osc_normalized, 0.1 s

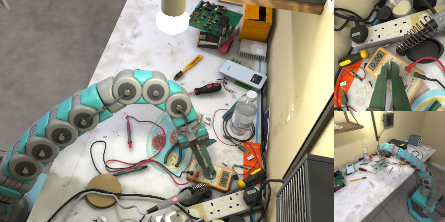R 730 158 807, 52 -37 -77, -85 -35 -40, 8. Camera 667 -314 1690, -9 59 -80, 98 19 4

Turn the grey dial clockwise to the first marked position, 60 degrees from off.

[-0.005, 0.004, 0.017, 0.000, 0.000, 0.000, 0.54]
